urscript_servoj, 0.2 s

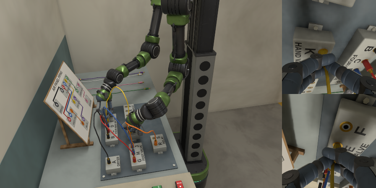R joints -47 14 75 -4 -30 -143, 473 257 77, 4 52 -85, -92 -32 -23, 0, tips 0 -1 141, 12 -2 143, -12 5 145. L joints 61 -18 109 57 -74 134, 343 377 73, 32 -41 -85, 94 26 22, 0, tips 0 3 142, 12 1 142, -12 -9 145. Torso joints 724. Base. Camera 309 1221 822, -4 -84 -54, -99 8 -6
servoj([-0.8135, 0.2469, 1.3095, -0.0704, -0.5174, -2.4904]) # right
rq_move(255) # right
set_thumb([0.000, -0.001, 0.141]) # right
set_index([0.012, -0.002, 0.143]) # right
set_middle([-0.012, 0.005, 0.145]) # right
servoj([1.0643, -0.3089, 1.8997, 1.0030, -1.2966, 2.3430]) # left
rq_move(255) # left
set_thumb([0.000, 0.003, 0.142]) # left
set_index([0.012, 0.001, 0.142]) # left
set_middle([-0.012, -0.009, 0.145]) # left
set_torso([0.724])
set_base([0.000, 0.000, 0.0000])

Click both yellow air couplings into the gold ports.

servoj([-0.8148, 0.2514, 1.2749, -0.0878, -0.5089, -2.4888]) # right
set_thumb([0.000, 0.023, 0.126]) # right
set_index([0.012, -0.019, 0.132]) # right
set_middle([-0.012, -0.019, 0.132]) # right
servoj([1.0582, -0.3080, 1.8737, 1.0002, -1.2662, 2.3079]) # left
rq_move(254) # left
set_thumb([0.000, -0.021, 0.125]) # left
set_index([0.012, 0.016, 0.133]) # left
set_middle([-0.012, 0.016, 0.133]) # left
set_torso([0.722])
set_base([0.000, 0.000, 0.0002])
